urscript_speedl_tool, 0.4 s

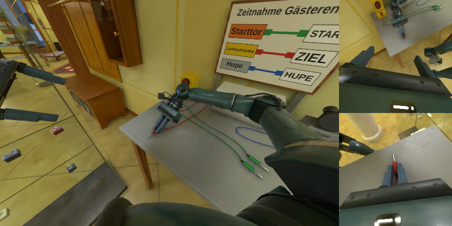R -57 381 356, -58 66 -49, -64 1 77, 12. L -295 152 255, 65 61 46, 27 38 -89, 110. Base. Camera 397, 0 62 78, 100 0 0

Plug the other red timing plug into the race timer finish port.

speedl(in_tool([0.049, 0.007, -0.033, -0.05, 0.00, 0.07]), a=5) # right
rq_move(255) # right
speedl(in_tool([0.000, 0.000, 0.000, 0.00, 0.00, 0.00]), a=5) # left
rq_move(0) # left
set_base([0.000, 0.000, 0.000])
